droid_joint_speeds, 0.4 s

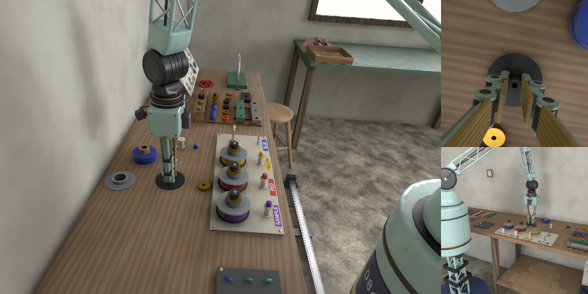R joints 37 52 115 0 12 -37, 582 -412 29, 0 0 -100, 0 -100 0, 19. Torso joints 228. Base. Camera 435 312 610, 0 -84 -55, -100 -4 6

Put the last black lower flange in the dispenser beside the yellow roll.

[0.13, -0.15, 0.03, 0.01, 0.12, -0.14, 0.94, 0.000, 0.000, 0.000, 0.000]
